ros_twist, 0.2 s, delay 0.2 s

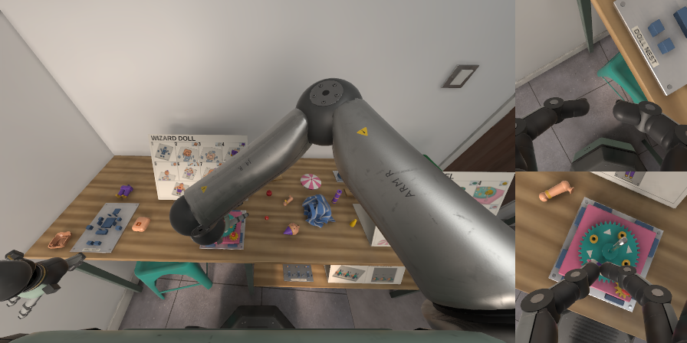R 422 146 127, 50 14 -86, 43 -90 10, 0, tips 0 -10 145, 23 100 131, 0 7 146, -23 102 129. L 275 598 72, 26 36 -89, 82 -58 1, 20, tips 0 20 129, 23 -103 129, 0 -18 130, -23 -103 129. Base. Head 0 46. Camera 133 4 677, 69 0 -72, 0 -100 0

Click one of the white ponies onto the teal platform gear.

right_twist: {linear: {x: -0.008, y: -0.001, z: -0.023}, angular: {x: 0.08, y: 0.00, z: 0.00}}
right_gripper: {position: 0.000}
right_thumb: {thumb_x: 0.000, thumb_y: 0.037, thumb_z: -0.018}
right_index: {index_x: 0.000, index_y: -0.033, index_z: 0.027}
right_middle: {middle_x: 0.000, middle_y: -0.058, middle_z: -0.028}
right_ring: {ring_x: 0.000, ring_y: -0.019, ring_z: 0.017}
left_twist: {linear: {x: 0.000, y: 0.000, z: 0.000}, angular: {x: 0.00, y: 0.00, z: 0.00}}
left_gripper: {position: 0.021}
left_thumb: {thumb_x: 0.000, thumb_y: 0.000, thumb_z: 0.000}
left_index: {index_x: 0.000, index_y: 0.000, index_z: 0.000}
left_middle: {middle_x: 0.000, middle_y: 0.000, middle_z: 0.000}
left_ring: {ring_x: 0.000, ring_y: 0.000, ring_z: 0.000}
cmd_vel: {linear: {x: 0.000, y: 0.000}, angular: {z: 0.00}}
head: {pan: 0.00, tilt: 0.00}
